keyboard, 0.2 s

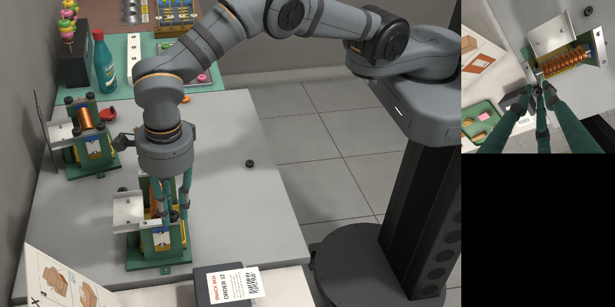R -116 678 635, 0 100 0, -46 0 89, 28. Base. Camera 821, 0 64 77, 100 0 0

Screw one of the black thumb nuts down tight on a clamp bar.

> q24 z9
